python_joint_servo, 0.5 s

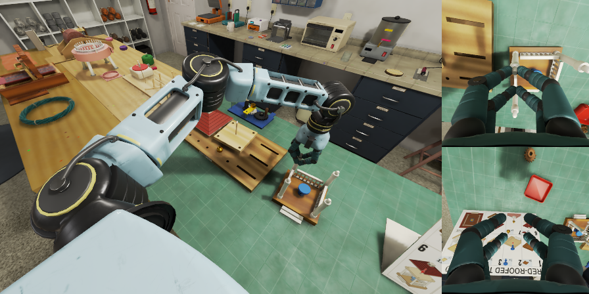R joints 146 79 -121 112 -72 109 114, 378 -369 320, 0 0 -100, -17 99 0, 26, tips 19 -22 131, 19 21 131, -19 22 131, -19 -21 131. L joints 100 22 -108 73 -77 80 -33, 550 104 148, 0 1 -100, 13 -99 -1, 4, tips 19 9 131, 19 -11 132, -19 -4 130, -19 7 130. Torso joints 751. Base. Camera 109 52 590, 49 46 -74, 68 -73 0
right.servo_j([2.552, 1.386, -2.109, 1.957, -1.248, 1.903, 1.982])
right.gripper.move(0.026)
right.move_thumb(0.019, -0.022, 0.131)
right.move_index(0.019, 0.021, 0.131)
right.move_middle(-0.019, 0.022, 0.131)
right.move_ring(-0.019, -0.021, 0.131)
left.servo_j([1.747, 0.378, -1.877, 1.281, -1.346, 1.398, -0.584])
left.gripper.move(0.004)
left.move_thumb(0.019, 0.009, 0.131)
left.move_index(0.019, -0.011, 0.132)
left.move_middle(-0.019, -0.004, 0.130)
left.move_ring(-0.019, 0.007, 0.130)
torso.move(0.751)
base.move(0.000, 0.000, 0.000)

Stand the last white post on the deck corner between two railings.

right.servo_j([2.548, 1.376, -2.111, 1.948, -1.246, 1.898, 1.980])
right.move_middle(-0.019, 0.021, 0.131)
left.servo_j([1.706, 0.361, -1.884, 1.238, -1.345, 1.383, -0.610])
left.gripper.move(0.000)
left.move_thumb(0.019, -0.004, 0.126)
left.move_index(0.019, 0.011, 0.121)
left.move_middle(-0.019, 0.014, 0.120)
left.move_ring(-0.019, -0.010, 0.121)
